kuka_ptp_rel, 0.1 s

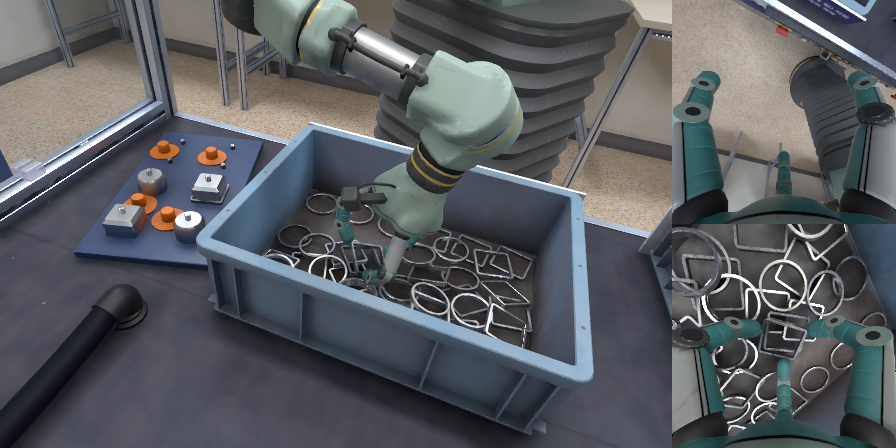R joints 30 81 -48 112 -149 119 26, 292 -526 33, -25 -24 -94, -80 60 6, 57, tips 0 -36 138, 31 18 138, -32 18 138. L joints 120 25 -94 89 -105 123 -68, 481 107 378, 0 0 -100, 0 -100 0, 142, tips 0 82 147, 71 -41 147, -71 -41 147. Torso joints 382. Base. Camera 596 -815 443, -60 46 -65, 55 83 7

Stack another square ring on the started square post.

R: PTP_REL {A1 -0.13, A2 -0.05, A3 -0.02, A4 -0.09, A5 0.03, A6 -0.21, A7 0.09}
L: PTP_REL {A1 0.00, A2 -0.07, A3 -0.01, A4 -0.06, A5 0.00, A6 0.01, A7 0.00}
